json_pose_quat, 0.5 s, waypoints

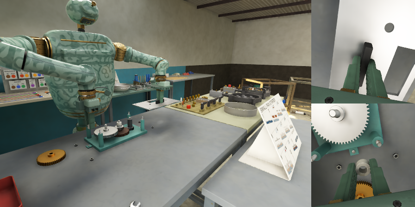R 387 -162 114, 0 0 -100, 100 -4 0, 22. L 399 281 143, 1 0 -100, -100 3 -1, 11. Base. Camera 1049 -484 399, -64 72 -26, 74 67 1
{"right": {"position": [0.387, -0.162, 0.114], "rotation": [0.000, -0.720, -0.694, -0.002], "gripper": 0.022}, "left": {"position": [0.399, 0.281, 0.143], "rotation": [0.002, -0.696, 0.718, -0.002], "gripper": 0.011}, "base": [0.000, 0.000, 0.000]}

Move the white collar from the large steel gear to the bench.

{"right": {"position": [0.397, -0.206, 0.022], "rotation": [-0.004, -0.719, -0.695, 0.002], "gripper": 0.014}, "left": {"position": [0.399, 0.282, 0.144], "rotation": [0.001, -0.697, 0.717, 0.001], "gripper": 0.000}}
